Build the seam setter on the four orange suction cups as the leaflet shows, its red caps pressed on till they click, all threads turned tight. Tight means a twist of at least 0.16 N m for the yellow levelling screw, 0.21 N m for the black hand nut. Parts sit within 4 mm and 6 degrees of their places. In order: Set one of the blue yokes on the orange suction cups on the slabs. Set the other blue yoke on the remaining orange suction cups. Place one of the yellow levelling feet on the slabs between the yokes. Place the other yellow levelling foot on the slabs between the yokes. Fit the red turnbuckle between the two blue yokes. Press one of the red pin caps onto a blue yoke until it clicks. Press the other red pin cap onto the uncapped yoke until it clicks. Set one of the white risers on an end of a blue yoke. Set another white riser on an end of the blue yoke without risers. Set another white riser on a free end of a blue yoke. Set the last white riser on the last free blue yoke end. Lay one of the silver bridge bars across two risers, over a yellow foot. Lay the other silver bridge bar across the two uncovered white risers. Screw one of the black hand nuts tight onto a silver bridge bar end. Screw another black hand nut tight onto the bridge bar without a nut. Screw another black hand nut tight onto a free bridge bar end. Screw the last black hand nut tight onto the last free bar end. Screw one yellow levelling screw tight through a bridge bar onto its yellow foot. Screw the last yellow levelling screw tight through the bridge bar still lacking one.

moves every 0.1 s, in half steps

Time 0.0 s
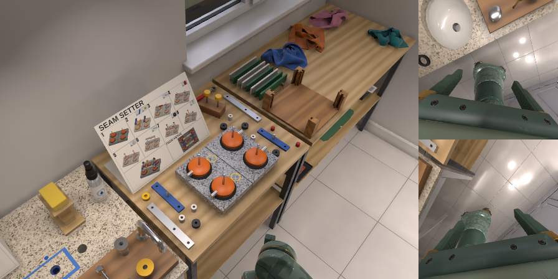C550 R537727312501600501599499514110e575658251 L443736279500600500599500514110e427688208

hold
Le482500504
Le453498512
Le433494518
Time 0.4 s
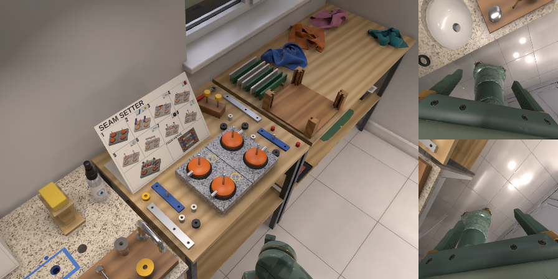C550 R537727312500600500599499514110e575658251 L443736279500600500599500514110e423687209

L498498498e428488523
R500498498 Le428482527
Le431476533
L500500498e435472536
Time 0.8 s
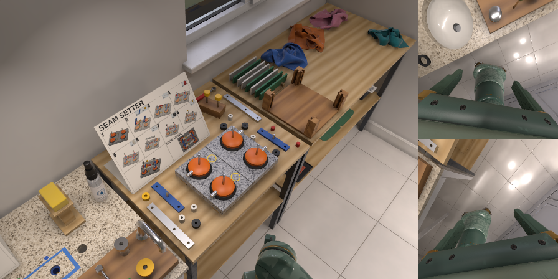C550 R537727311501600501599499514110e575658251 L443736279499600501599501514110e408684215

Le439466538
Le443460539
Le450456541
Le456452542
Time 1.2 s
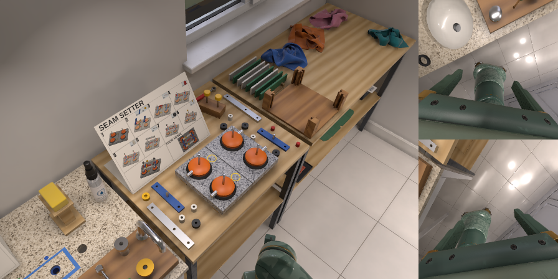C550 R537727312501600501599499514110e575658251 L443736279500600501599500514110e396676223

R502492498500500500460 L496492502498500500460e466454539
R505478491500500500460 L489476511498500500460e477466528
R508458483500500500460 L484456522500500498460
R514434477500500500467 L479436534500500498461
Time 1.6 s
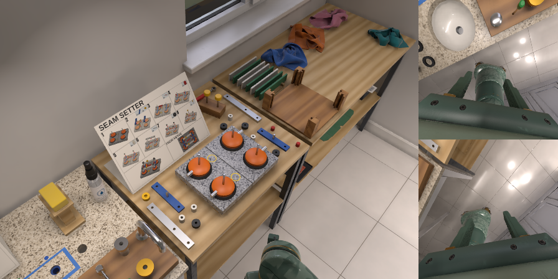C550 R538721309501600501599499514051e578656250 L440729282500600500599500514070e390668230

R517420470 L474422543
R519416468 L470416547
R519414468 L470416547
R519412468496502500500 L470416547
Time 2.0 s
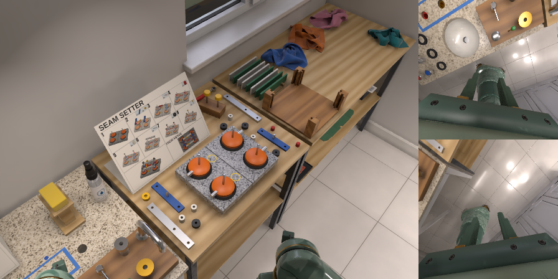C550 R542702303501600501599499514042e589648248 L434711293500600500599500514042e386659236

R519414466 L470416545
R517416468 L470416547
R516424472 L470416547
R512442479 L470418545
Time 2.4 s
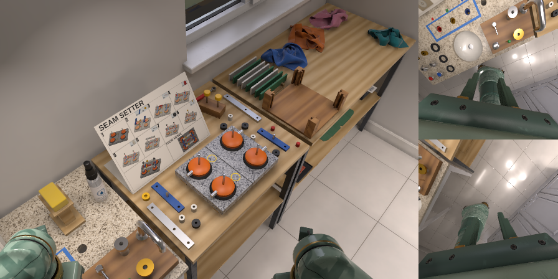C550 R546685296500600501599499513042e596638246 L427693303500600500599500514042e385647243

R509464485 L474424541
R505484491 L481444530500502500500
L488464519
R500500500 L495484509
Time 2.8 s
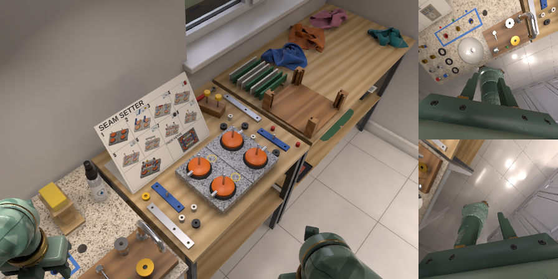C550 R547682295500600500599500513042e598635245 L424682309500600500599500513042e386639247

hold
hold
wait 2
B501498501
B503495503
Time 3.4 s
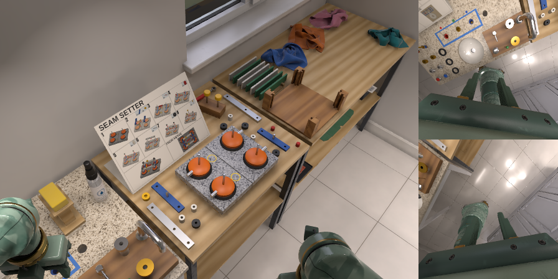C550 R547682295501600500599499513042e598635245 L424682309500600500599500513042e386638247

L500498500 B505491505
B507488506
B508486507
B510483509
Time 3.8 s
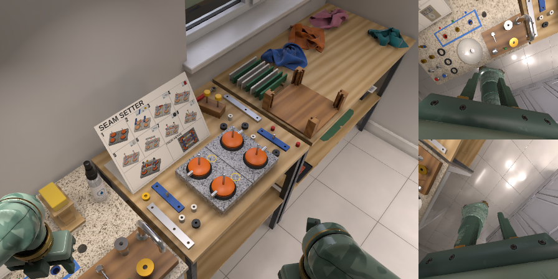C550 R549682300501600500599499515042e601635251 L426682311500600500599500515042e389638249

B512480511
B513477512
B515475513
B517472515
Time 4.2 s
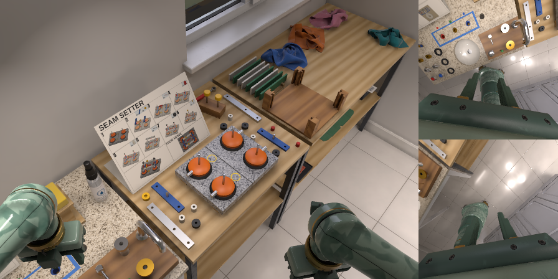C550 R554682309501600500598499519042e608635262 L430682316500600500598500519042e396638253

B518469516
B519467517
B521465518
B522463520
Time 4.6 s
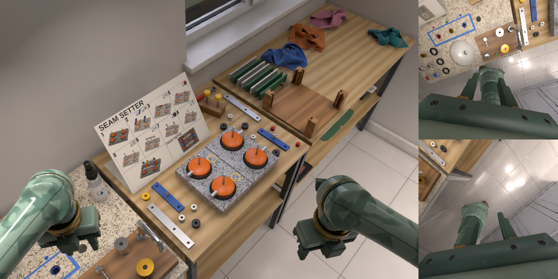C550 R560682323501600500597499524042e616635279 L436682324500600500597500524042e405638259

B523461521
B524460522
B526458523
B527456523
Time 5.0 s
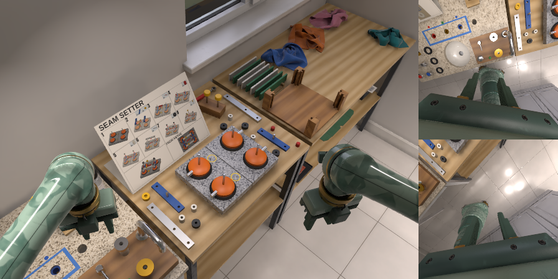C550 R566682341501600500595499530042e625635301 L443682333500600500595500530042e416638267

B527455524
B528454525
B529452525
B529451525
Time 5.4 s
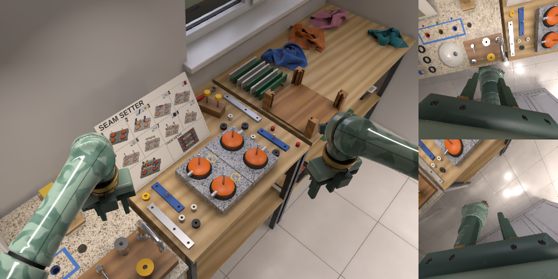C550 R572682362501600500593499537042e634635326 L450682345500600500593500537042e429638277

B529451526
B530451526
B530450527
B530450527
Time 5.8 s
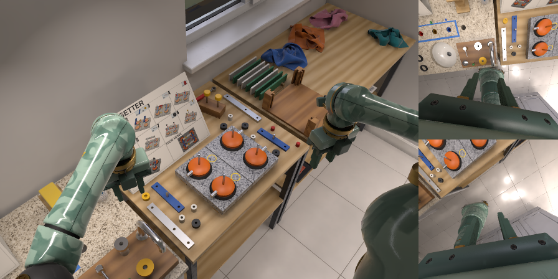C550 R577682386501600500589499545042e642635355 L456682359500600500590500545042e441638288

B530451526
B530451526
B529451526
B529452526
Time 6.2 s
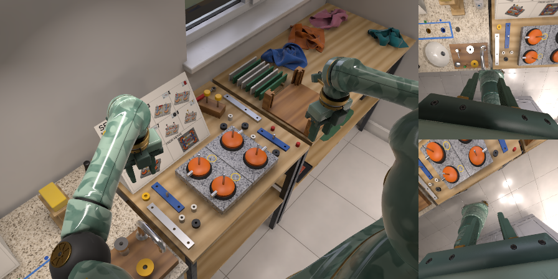C550 R580682409501600500586499552042e647635383 L462682372500600500586500552042e452638301

B529453525
B528454524
B527455524
B526456524
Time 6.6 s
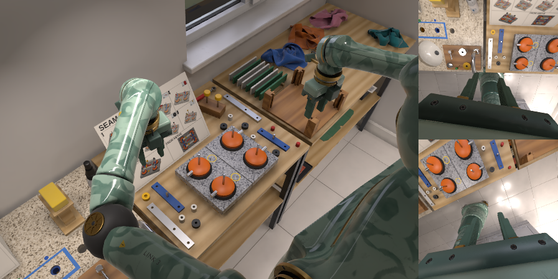C550 R581682431501600500581500558042e650635410 L466682386500600500582500558042e461638314

B525458523
B524460521
B523461520
B522463519
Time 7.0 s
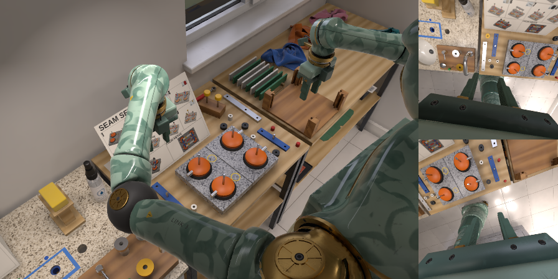C550 R580682450501600500577500563042e651635434 L469682397500600500578500563042e469638325

B521466518
B519468517
B518470517
B516472515
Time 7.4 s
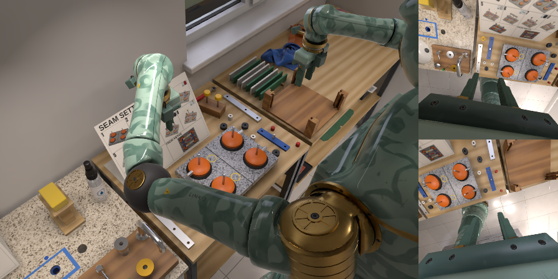C550 R579682466501600500574500567042e650635454 L470682407500600500574500567042e474638335

B515474513
B513477512
B512481511
B510484509
